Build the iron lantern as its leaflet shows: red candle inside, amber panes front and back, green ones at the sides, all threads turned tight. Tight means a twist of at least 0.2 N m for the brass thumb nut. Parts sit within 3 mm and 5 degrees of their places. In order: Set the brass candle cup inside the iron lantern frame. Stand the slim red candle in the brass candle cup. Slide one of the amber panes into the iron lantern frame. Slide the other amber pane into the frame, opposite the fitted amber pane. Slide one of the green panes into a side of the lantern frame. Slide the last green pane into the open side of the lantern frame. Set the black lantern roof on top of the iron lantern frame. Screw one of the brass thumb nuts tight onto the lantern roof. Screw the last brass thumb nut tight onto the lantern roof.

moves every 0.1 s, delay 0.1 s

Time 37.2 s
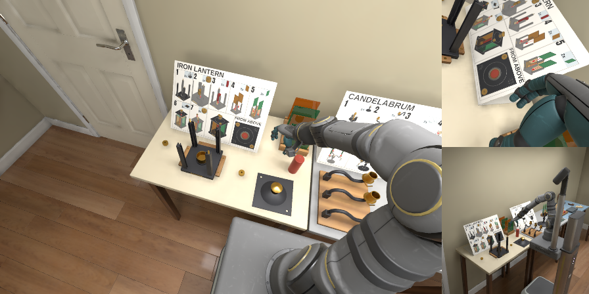C556 R554646349499600500462500592054t513506605i520572606m505573605e558548266 E516556

R559529493
R546529494
R529522496
hold
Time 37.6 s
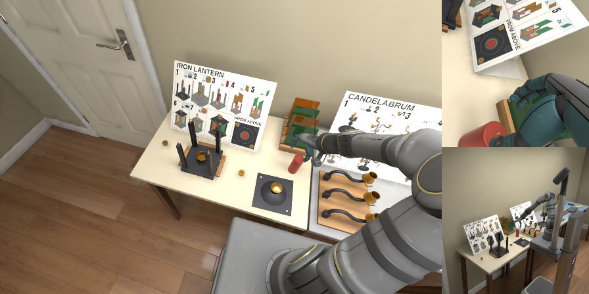C556 R571654347499600500461499592054t513506605i520572606m505573605e571553270 E516556

hold
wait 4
R500500501
hold
hold
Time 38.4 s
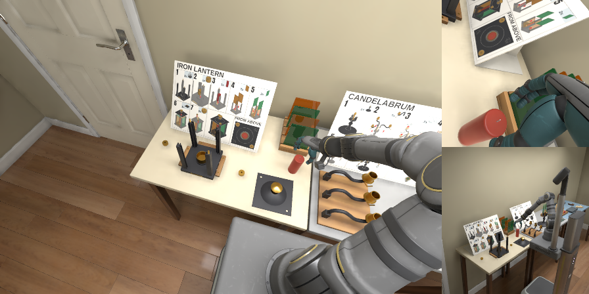C556 R575657347500600500461499592054t513506605i520572606m505573605e574554271 E516556

hold
R499506500
R498513500499500499500
R498521500
R499524500t500503500i500499500m500497500
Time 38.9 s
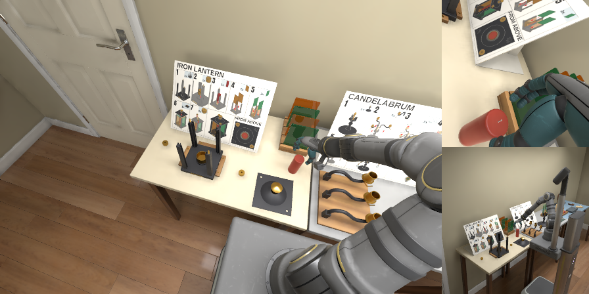C556 R575659347500600500461500592054t513506605i520572606m505573605e575555271 E516556

R500523500t500505500i500497500m500495500
R500519500m500495500
Ri500496500
Rt500503500i500499500
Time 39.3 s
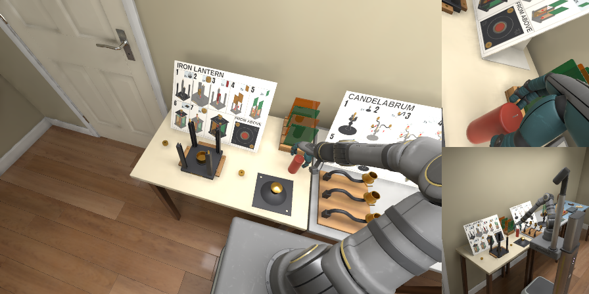C556 R574666347500600499461501592047t513510605i520570606m505569605e581559274 E516556

Rt500510499i500496499m500495499
Rt500503500i500496500m500497500
Rt500504500i500495500m500495500
Rt500502500i500495500m500496500
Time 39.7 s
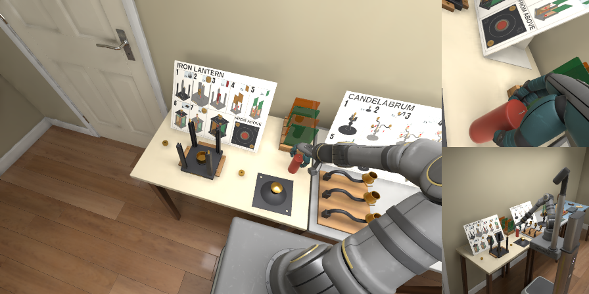C556 R574668347500600499461501592037t513516604i520566605m505565605e582560274 E516556

Rt500504500i500498500m500498500
Rt501516497i499494499m500494498
Rt502526492i499489497m500489496
Rt502525492i499488497
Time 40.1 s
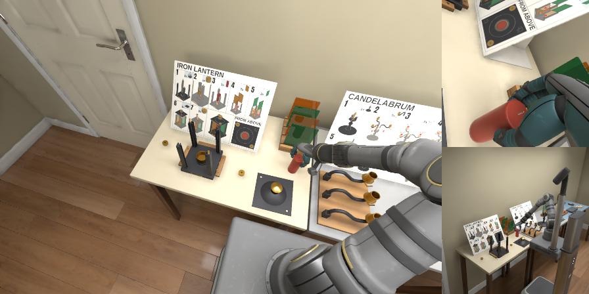C556 R574668347500600499461501592034t513516605i520563605m505563605e582560274 E516556

Rt501522494m500488497
R500500500t501519495m500489497
Rt501516496i499491499m500491498
Rt500512497i499493499m500493498
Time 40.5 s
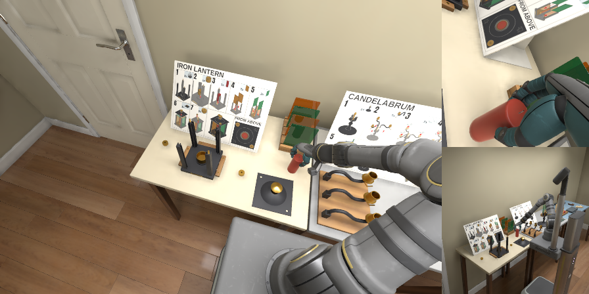C556 R574668347500600499461501592031t513519604i520562605m505562605e582560274 E516556

R501500500t500510498i499495499m500495499
Rt500508498i499496499m500496499
Rt500507499
Rt500508499
R501501500t501512498i500494500m500494499
Rt501514497i500494499
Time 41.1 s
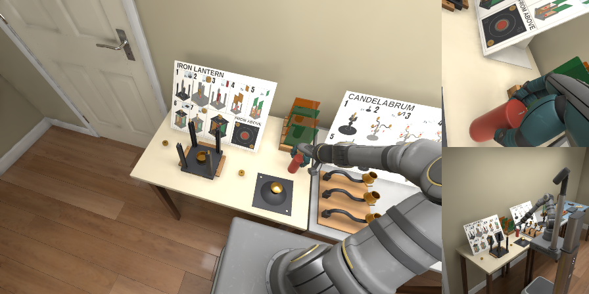C556 R574668347500600500461501592033t513517604i520562605m505562605e582560274 E516556

Rm500494498
Rt501512497
Rt501510498i499495499m500495499
hold
Rt501512498
R500496500t501513497i499494499m499494498
R500489501
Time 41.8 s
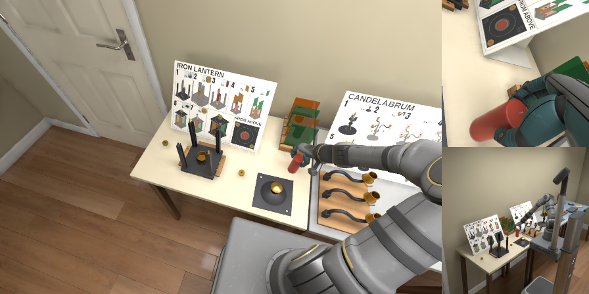C556 R574668347500600500461501592032t513518604i520562605m506562605e582561274 E516556

R493477501
R481463502
R466454504
R454452505
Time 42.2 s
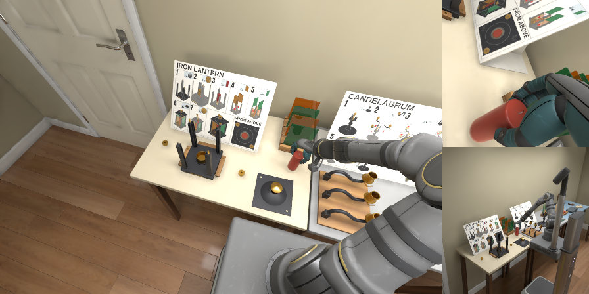C556 R571660347500600500461501592032t513518604i520562605m505562605e576557272 E516556

R446455506i499493499
R442459506t500513497
R439462507
R437465507
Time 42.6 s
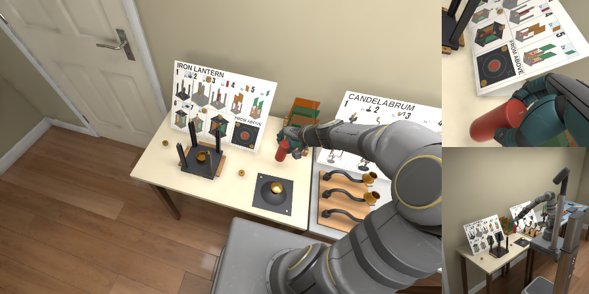C556 R554646349501600499461501592032t513518604i520562605m505562605e560549267 E516556

R436467507500502501500
R435468507500505501500
R435470507501509501500
R434471508501511500500
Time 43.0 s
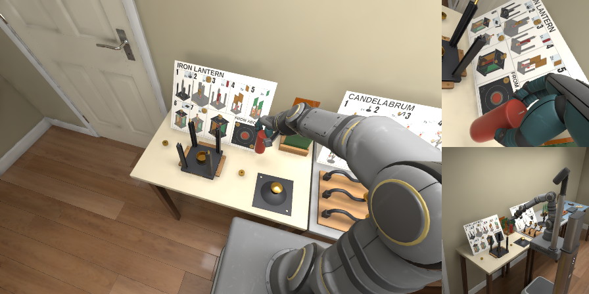C556 R533635351501600499464501593032t513518604i520562605m505562605e550546262 E516556

R433472508501512501500
R433473509501513501500
R433475509501513501500
R433477509501513500500
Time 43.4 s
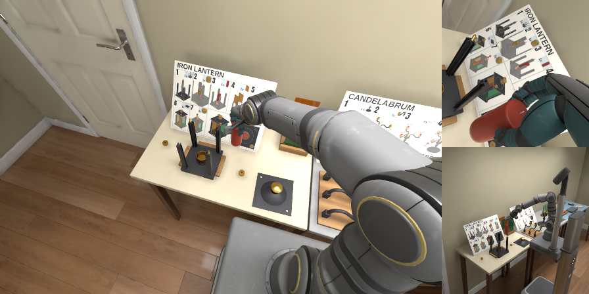C556 R511626353501600499476501597032t513518604i520562605m505562605e546546262 E516556

R433480508501513500500
R435485508501513500500
R446494507501511500500
R462507505501508501500
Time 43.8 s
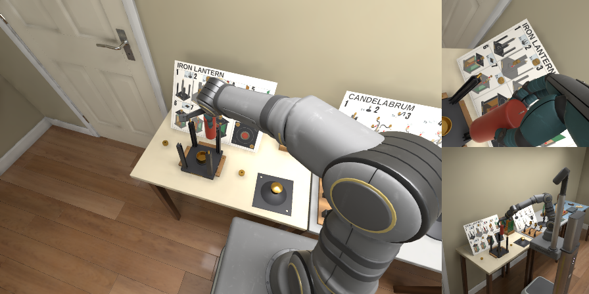C556 R489620356501600500489501599032t513518604i520562605m505562605e542548270 E516556

R480525503
R492545501
R498559500
R500568500
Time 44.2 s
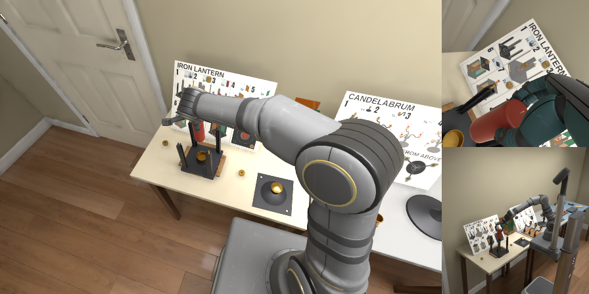C556 R482629357501600500495500600032t513518604i520562605m505562605e537552278 E516556

R501564499
R501555499
R502539499
hold
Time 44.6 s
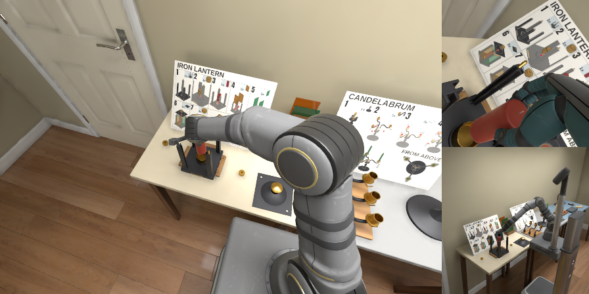C556 R481650357500600500495500600032t513518604i520562605m505562605e532557284 E516556

R501509499
hold
hold
R501499500
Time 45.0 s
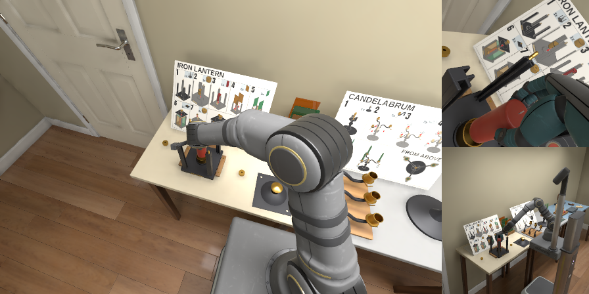C556 R481653357500600500495500600032t513518604i520562605m505562605e530559286 E516556

hold
hold
R502498500
R502497500
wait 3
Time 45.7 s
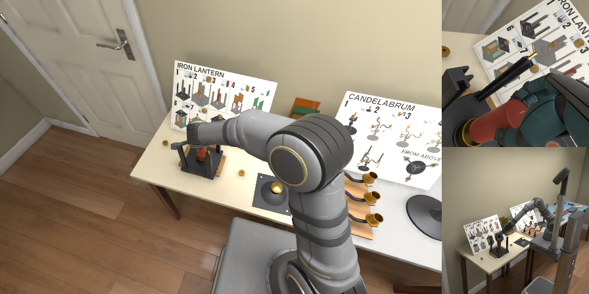C556 R482653357500600500495500600032t513518604i520562605m505562605e530559286 E516556

R501501504494501500500
R501503508489501500500
R501505510485501501500
R500505510485500501500
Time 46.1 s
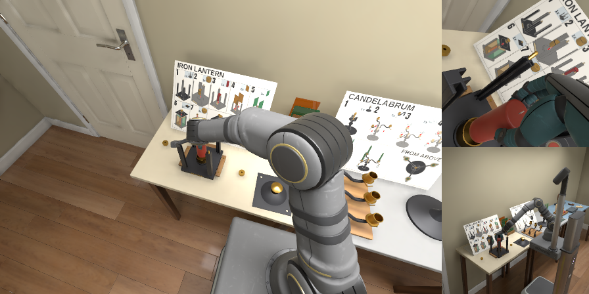C556 R482653357501600495495505600032t513518604i520562605m505562605e531560288 E516556

R501505507489500501500
R501505505
R501504504
R501503504500500500500
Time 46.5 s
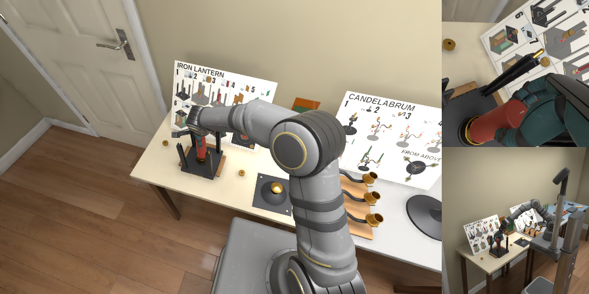C556 R482655360500598482496518598032t513518604i520562605m505562605e533564294 E516556

R501503501504500500500
R501503496508500500500
R501503490511500500500e492489486
R502503488512500501500
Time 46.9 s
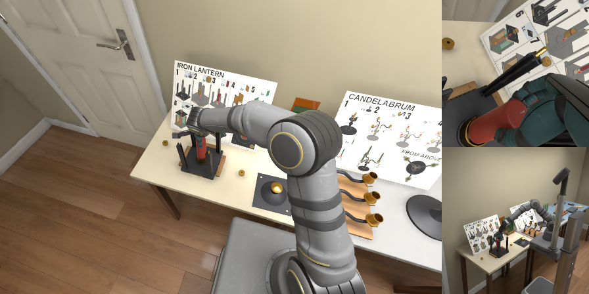C556 R482657360500599485496515599032t513518604i520562605m505562605e532564294 E516556

R502502491509500501500
hold
hold
hold
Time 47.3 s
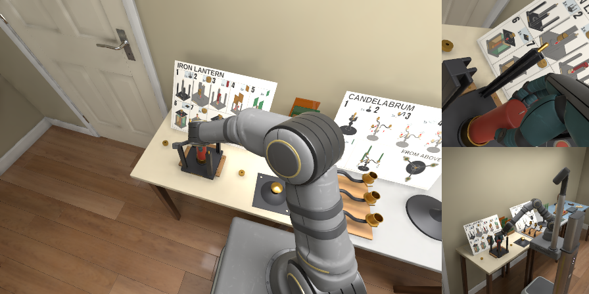C556 R482658357499600495496505600032t513518604i520562605m505562605e530561290 E516556

hold
hold
R501503499502500500500
R501506498
R501510497503499500500
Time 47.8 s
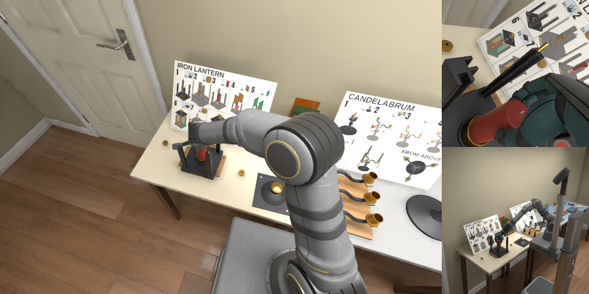C556 R482658357499600496496504600032t513518604i520562605m505562605e530561290 E516556

R501510498503499499500
R501507499
hold
hold
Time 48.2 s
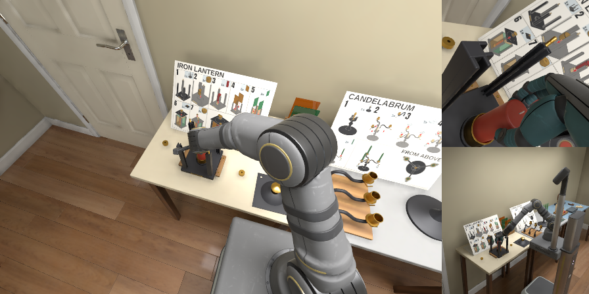C556 R482661357500600499495501600032t513518604i520562605m505562605e527562289 E516556

hold
Rt500510498i500495499m501495499
Rt500503500i500498500m500498500
Rt500499500i500501500m500501500
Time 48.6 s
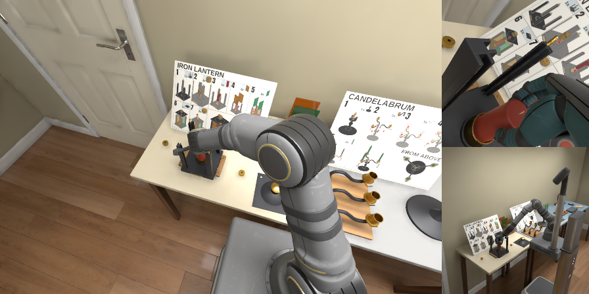C556 R482662357500600499495501600032t513518604i520562605m505562605e527562289 E516556

Rt500499500i500502500m499501500
Rt500499500i500502500m500502500
Rt500498500i500503500m500503500
Rt500497500m500503500
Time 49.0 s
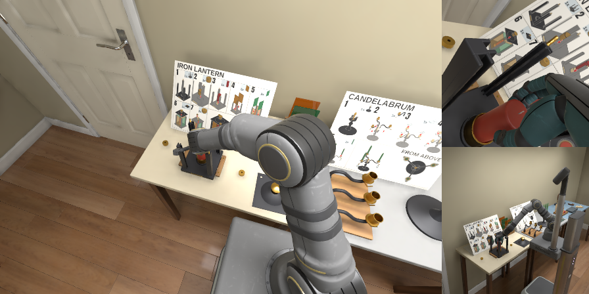C556 R482662357500600500495500600037t513515604i520564605m505564605e527562289 E516556

hold
hold
Rt500499500
Rt500499500
Rm501501500
Ri500501500
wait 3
R501500500
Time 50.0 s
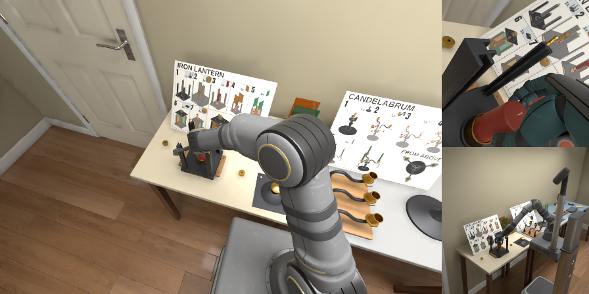C556 R482662357500600500495500600043t513512604i520567605m505567605e527562289 E516556

hold
hold
R501500500
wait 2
R501488500t500496500i500503500m500504500
R502475500500501501500t500503500i500497500m500497500
R502457500501502501500t500507500i500491500m500491500
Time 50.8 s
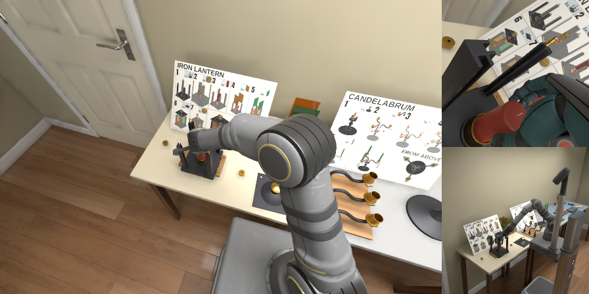C556 R482660357500600500495500600046t513511604i520568605m505569605e527562289 E516556

R505447500501503500500t500503500i500496500m500496500
R516446503501504500500t501510499i500496500m500496499
R531452507501505500500t500501500i500498500m500498500
R547463511501506500500t500504500i500495500m500495500
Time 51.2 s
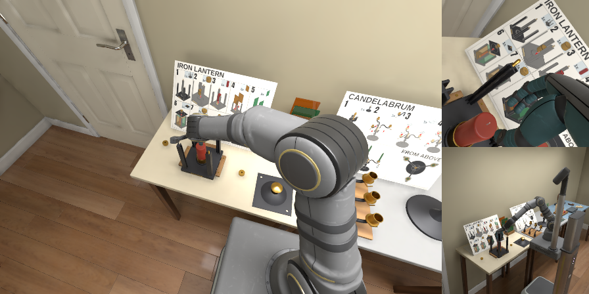C556 R484644357500600501498499600031t513518604i520562605m505562605e532556284 E516556

R559472514502506500500t499503500i500495500
R565480516502506500500t500509498i500496499m500497499
R569485517502506500500t502521494i499490497m499491497
R570489517502506500500t500501500i500499500m500499500
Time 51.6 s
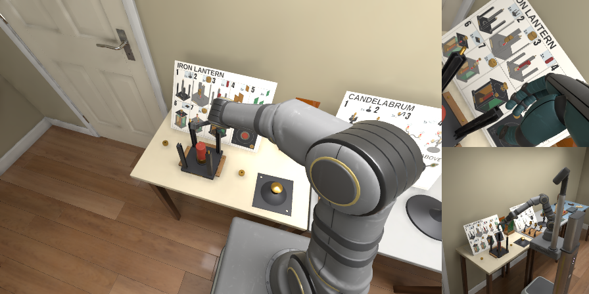C556 R502635362500600503505497600020t513524603i520556605m505557604e539551277 E516556

R570492517502506500500t501506498i499496499m500496499
R570494517502506500500t499490503i501505502m500503502
R571496517502507499500
R571498517502507499500m500503501
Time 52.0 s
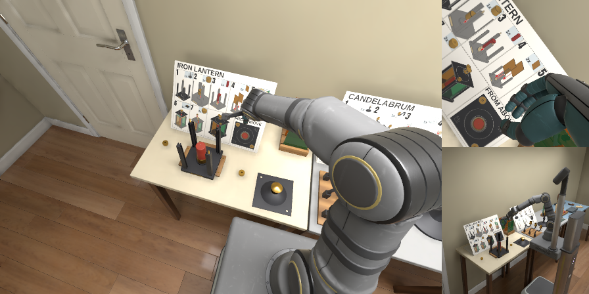C556 R525633368500600505511495599015t513528603i520554605m505554605e545549274 E516556

R571499517502506500500i500501500
R571501517502506500500
R571502517502506500500
R570504517502506499500
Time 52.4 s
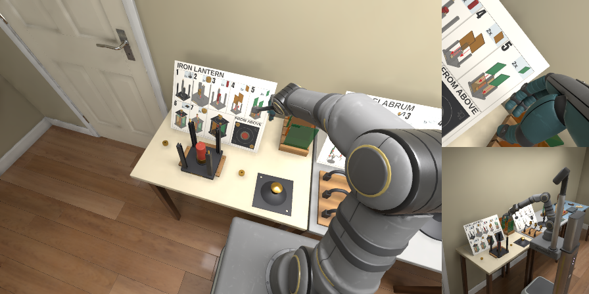C556 R545633373501600507518493598022t513523604i520556605m505556605e550550275 E516556

R570505517502506499500
R570508517502506499500
R568511516502506500500
R557514514502506500500
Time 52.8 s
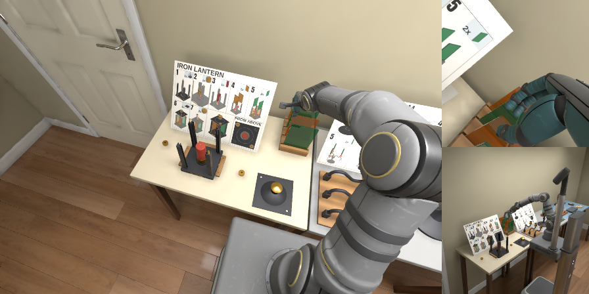C556 R570635379502600509525491596022t513523605i520556605m505557605e558553279 E516556

R543515510
R526512506501503499500
hold
hold
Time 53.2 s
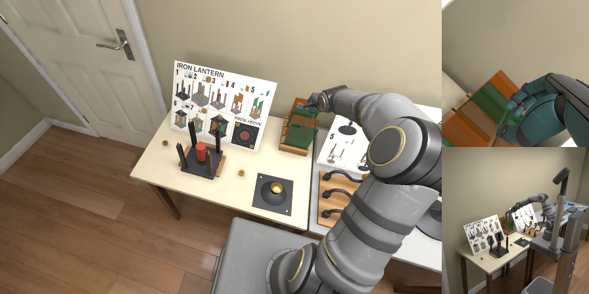C556 R583639382502599510529490595022t513523605i520556605m505557605e565557284 E516556

hold
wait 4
R499500500
hold
hold
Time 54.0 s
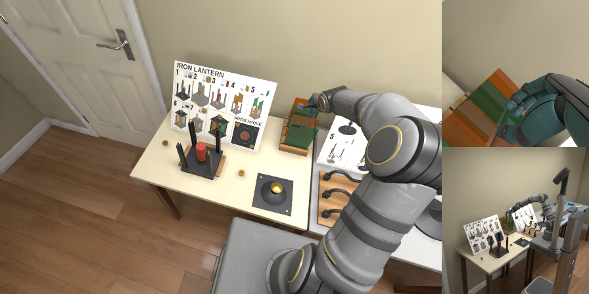C556 R584640382503599510530489595022t513523605i520556605m505557605e565558284 E516556

hold
hold
R500506499
R499513499
R499520499
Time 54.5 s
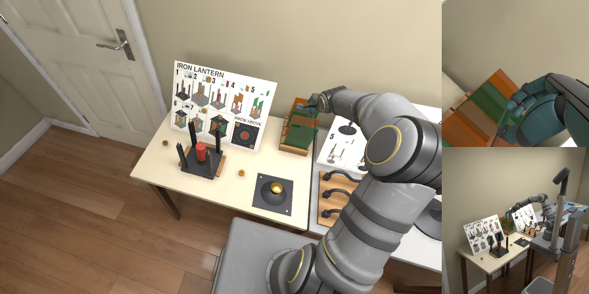C556 R584640382503599510530489595022t513523605i520556605m505557605e564558285 E516556

R500523499
R500522500
R500518500
R500512500
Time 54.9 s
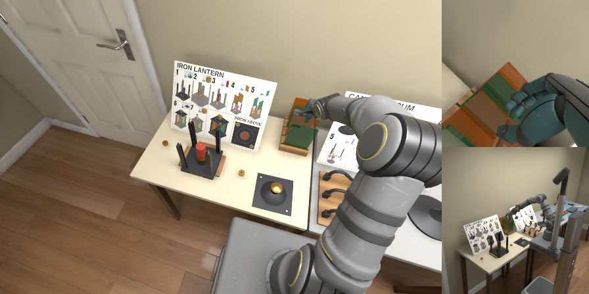C556 R583647382503599510530489595022t513523605i520556605m505557605e563560288 E516556

hold
hold
Rt500503500i500497500m500498500
Rt500506500i500495500m500496500
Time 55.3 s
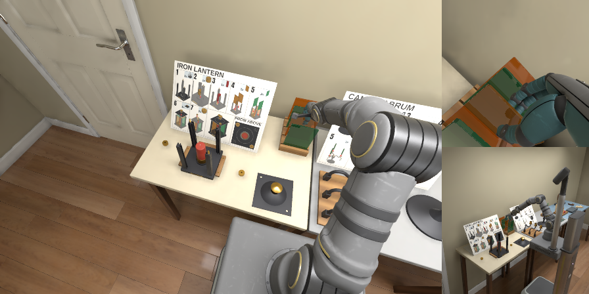C556 R583650382503599510530489595022t513523605i520556605m505557605e562561289 E516556

Ri500495500m500496500
Rt500505500i500495500m500495500
Rt500505500i500495500m500495500
Rt500504500i500495500m500495500
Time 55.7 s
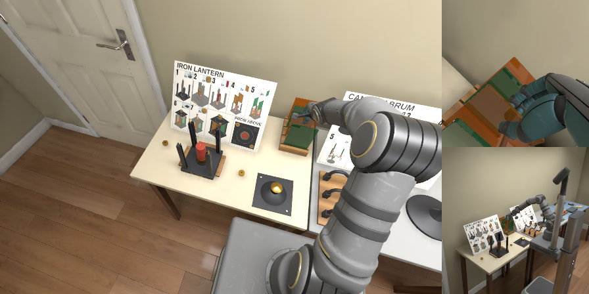C556 R583650382503599510530489595011t513528605i520551605m505552605e562561289 E516556

Rt500505500i500494500m500495500
Rt500505500i500494500m500495500
Rt500502500i500497500m500495500
Rt500507498i499495498m500498499
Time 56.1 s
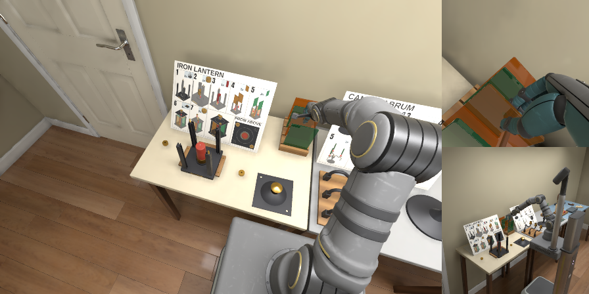C556 R583650382503599510530489595002t513532605i521546606m505546605e562561289 E516556

Rt502520491i497489495m499493495
Rt504532483i496486493m499488492
Rt505536479i495485492m499487492
hold
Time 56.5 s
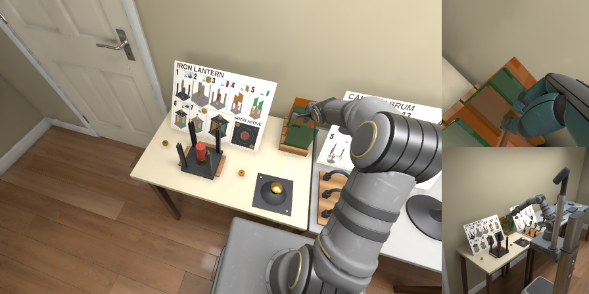C556 R583650382503599510530490595000t512532605i519543606m504544604e562561289 E516556

R501499500500499500500t506534480i496484491
hold
hold
R500499500
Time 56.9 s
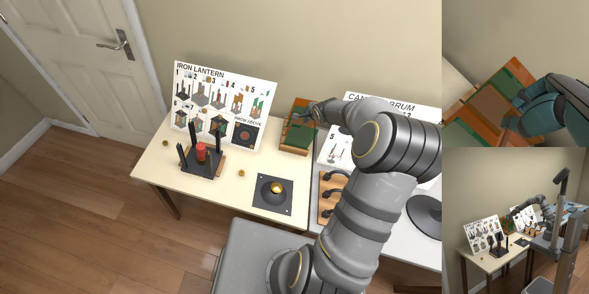C556 R583650382503599510529490595000t513534604i521544606m505544604e563561289 E516556

hold
R500496500
R500490500
R500477500
R501463500
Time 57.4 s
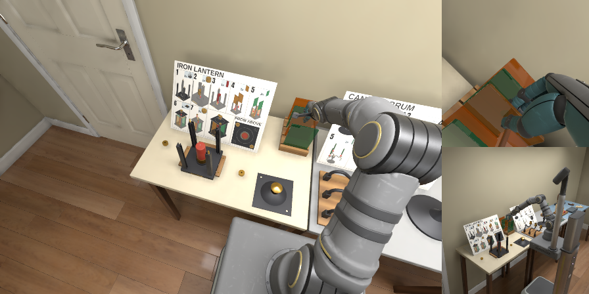C556 R583648382503599510529490595000t513534604i521544606m505544604e563560289 E516556

R501448500
R501437500e508486473
R497430498e502485473
R490429496e495485474
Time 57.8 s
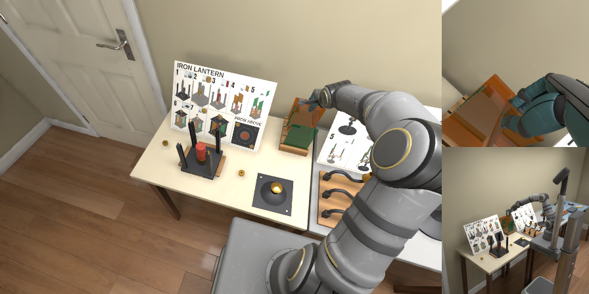C556 R583635382503599510529489595000t513534604i521544606m506545605e565556282 E516556

R478433492500500500500e486484474
R465441487
R453451482
R444461479
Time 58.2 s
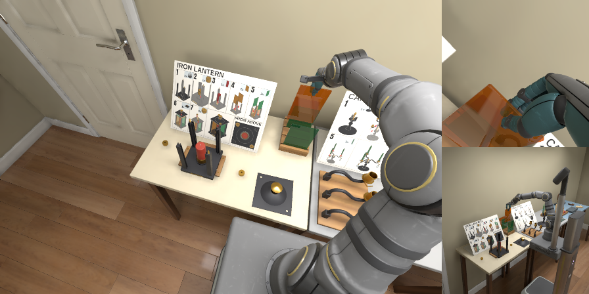C556 R576611379503599510529489595000t513534604i521544606m506545605e562551274 E516556

R438469477500500500500
R435476476
R434480475501500500500
R433484475
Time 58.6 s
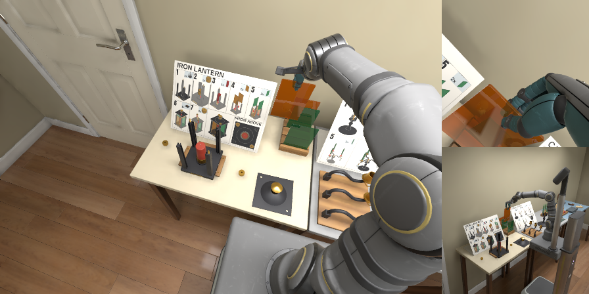C556 R558602373503599511529489595000t513534604i521544606m506545605e552547265 E516556

R433487475
R432490475
R432493475
R432495474
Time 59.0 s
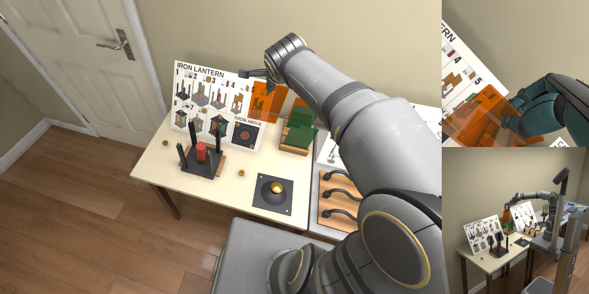C556 R533597364503599512529488595000t513534604i521544606m506545605e545545257 E516556

R432496474
R432498474500500500500
R432500475
R432502475
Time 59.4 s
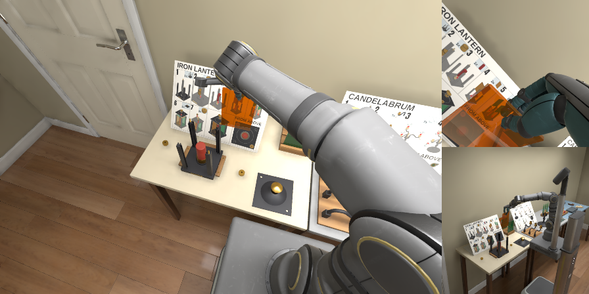C556 R511596355504599512529488595000t513534604i521544606m506545605e543545256 E516556

R432504475501500500500
R432507475
R439511477
R451515482
